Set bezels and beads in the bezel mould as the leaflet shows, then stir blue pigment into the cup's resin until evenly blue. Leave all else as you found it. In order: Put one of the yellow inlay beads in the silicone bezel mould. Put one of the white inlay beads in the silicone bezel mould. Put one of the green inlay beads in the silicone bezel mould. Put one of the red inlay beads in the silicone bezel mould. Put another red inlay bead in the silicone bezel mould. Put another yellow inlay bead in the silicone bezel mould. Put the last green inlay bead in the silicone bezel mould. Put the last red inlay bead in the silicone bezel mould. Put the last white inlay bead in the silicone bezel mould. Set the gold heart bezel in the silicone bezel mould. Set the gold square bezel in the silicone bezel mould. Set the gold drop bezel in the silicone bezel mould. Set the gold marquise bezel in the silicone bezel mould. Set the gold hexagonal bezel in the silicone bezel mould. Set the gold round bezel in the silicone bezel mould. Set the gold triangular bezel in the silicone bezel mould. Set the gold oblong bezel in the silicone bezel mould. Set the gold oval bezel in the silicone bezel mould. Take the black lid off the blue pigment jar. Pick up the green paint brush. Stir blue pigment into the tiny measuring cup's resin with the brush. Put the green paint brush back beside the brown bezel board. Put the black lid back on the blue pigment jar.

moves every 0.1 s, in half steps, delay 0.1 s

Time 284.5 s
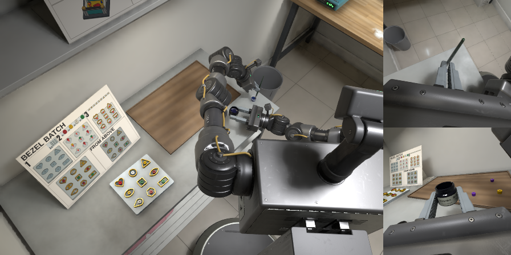C559 R558794448405500530530500595041e667758394 L592794482564576508513500401005e534723421

L491496493e484548482
L476496495500498500500e469564474
L474498497
L487500492
L505500492
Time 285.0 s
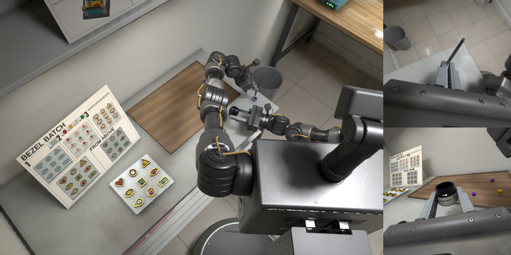C559 R558794448405500530530500595041e667758394 L589793481564576508513500401005e529733417

L521500496
L521500506
L502498520
L486498517
L483498494
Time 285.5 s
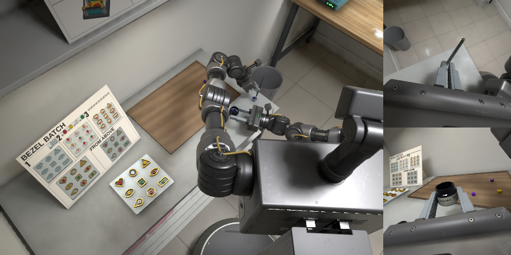C559 R558794448405500530530500595041e667758394 L591793483564576508513499401005e532727419

L494502479
L514500483502500500500
L518498502
L504500519e516462516
L488500517e505474513
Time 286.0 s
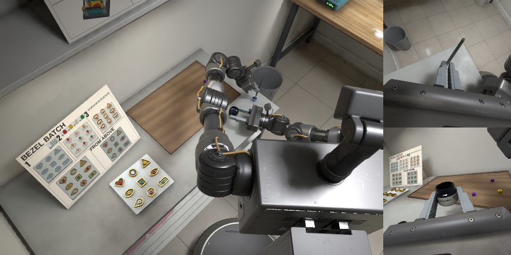C559 R558794448405500530530500595041e667758394 L591793481564576509513500401005e531731418

L483500492e487524490
L492500481e486548478
L514500485
L520498504
L506500519
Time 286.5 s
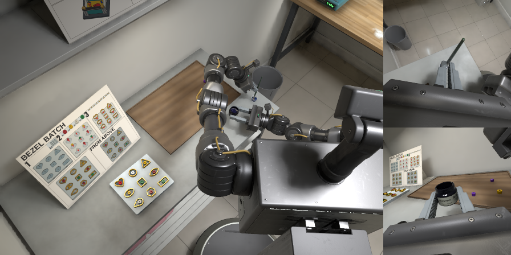C559 R558794448405500530530500595041e667758394 L591793480564576509513500401005e531734416

L488498517
L481500492
L492500479
L514502483
L520498504
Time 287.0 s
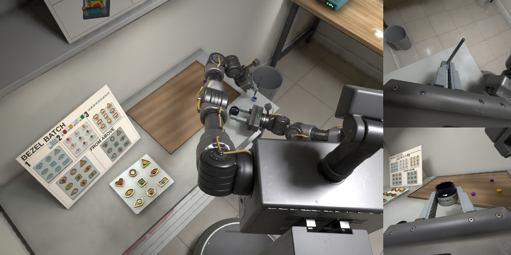C559 R558794448405500530530500595041e667758394 L589793480564577509513501401005e530735416

L506500521
L488498517
L481498492
L490500479
L514500485
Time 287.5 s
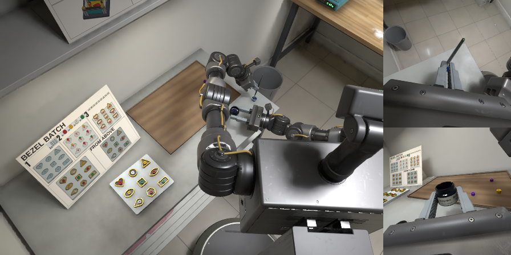C559 R558794448405500530530500595041e667758394 L589793482564577509513500401005e530735416

L520500504
L506500519
L488500515
L481498494
L492500479
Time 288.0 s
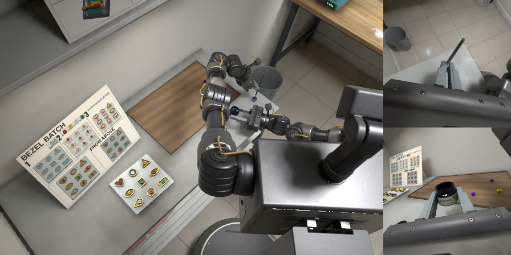C559 R558794448405500530530500595041e667758394 L590793483564577509513500401005e531731418

L514500485
L520500502
L506500521
L488500515
L481498492
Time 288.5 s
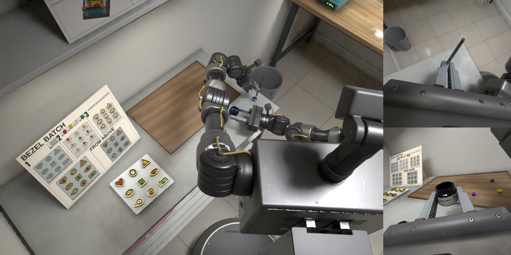C559 R558794448405500530530500595041e667758394 L591793483564576509513500401005e532729419

L488500481
L507500489
L516498502
L516498504
hold
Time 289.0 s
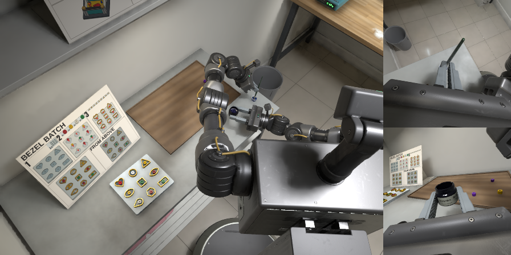C559 R558794448405500530530500595041e667758394 L591793481564576509513500401005e531733417

hold
hold
L498500500
hold
hold
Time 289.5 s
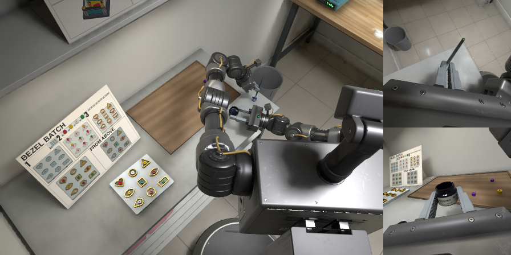C559 R558794448405500530530500595041e667758394 L591793481564576509513500401005e531733417

hold
hold
hold
hold
hold
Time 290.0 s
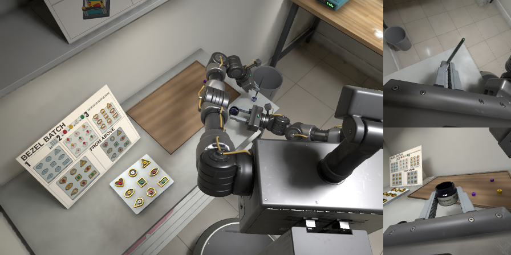C559 R558794448405500530530500595041e667758394 L591793481564576509513500401005e531733417

L499500506
L497500510
L494498499
L494498483
L506500483
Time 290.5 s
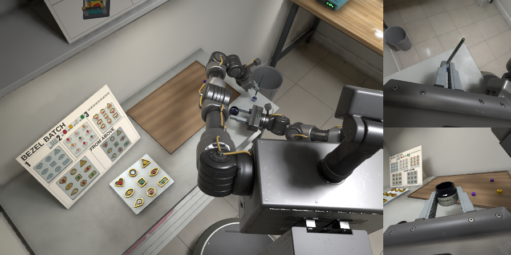C559 R558794448405500530530500595041e667758394 L590793482564577509513500401005e530734417

L519500496
L513500513
L494500521
L483498506
L486498484
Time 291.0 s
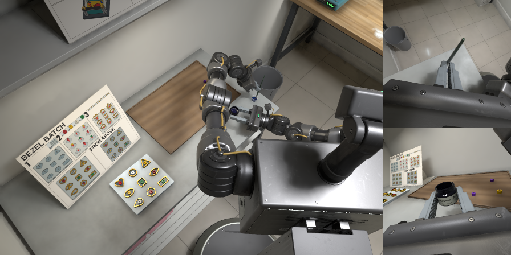C559 R558794448405500530530500595041e667758394 L591793483564576509513500401005e532729418

L502500480
L519500492
L515500512
L496500522
L483500506
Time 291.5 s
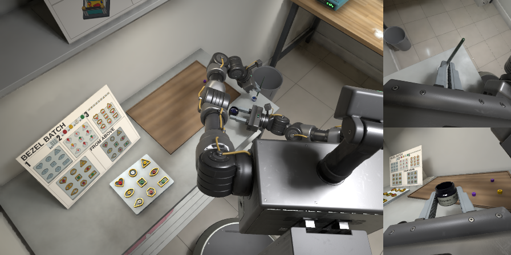C559 R558794448405500530530500595041e667758394 L592793482564576509513500401005e532730418

L484498484
L502500480
L519498494
L517500512
L496500522
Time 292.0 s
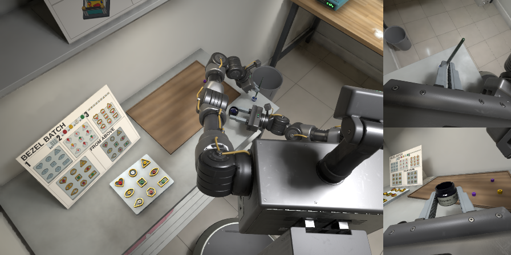C559 R558794448405500530530500595041e667758394 L592793480564576509513500401005e532732417

L481500506
L484500484
L502502478
L521498494
L515498514
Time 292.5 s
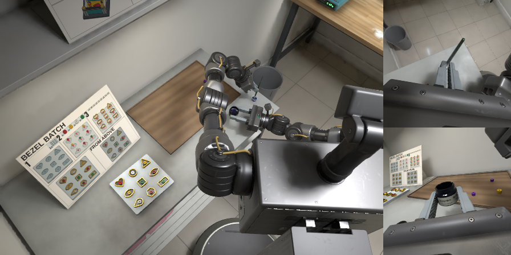C559 R558794448405500530530500595041e667758394 L591793480564576509513501401005e531734416

L496500522
L481500506
L484500482
L502500480
L521498494
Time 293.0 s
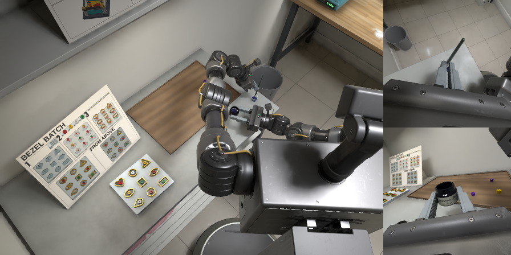C559 R558794448405500530530500595041e667758394 L590793481564577509513501401005e529735416

L517498514
L496500520
L481500506
L484500484
L502502480
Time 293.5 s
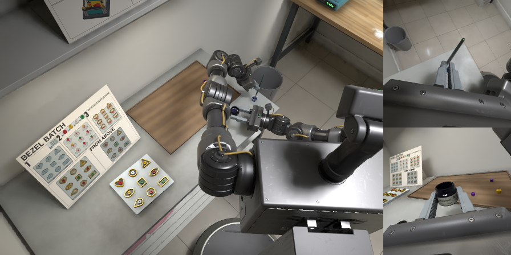C559 R558794448405500530530500595041e667758394 L591793482564577509513500401005e530732417

L521498492
L517498512
L496500522
L481500506
L484500484
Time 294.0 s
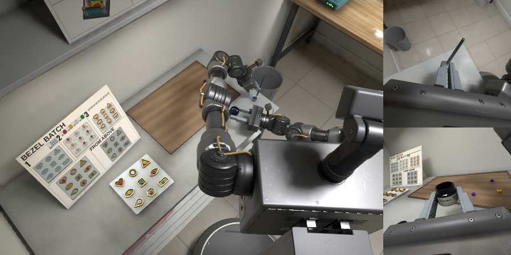C559 R558794448405500530530500595041e667758394 L592793483564576509513500401005e532728419

L502502478
L519498494
L515498512
L496500522
L483500506
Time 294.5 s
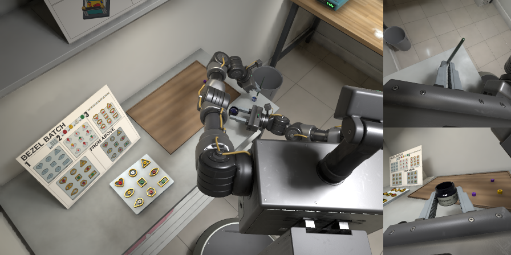C559 R558794448405500530530500595041e667758394 L592793482564576509513500401005e532729419

L486500484
L502500480
L519498494
L515498512
L496500522e518454520
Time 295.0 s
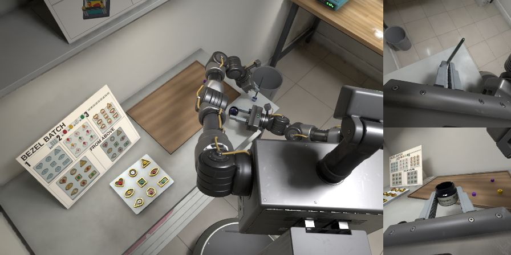C559 R558794448405500530530500595041e667758394 L592793480564576509513500401005e531731417

L481500506e492496503
L486500482e476542483
L502502478e486544482
L521498494e512506497
L517498512e523468515
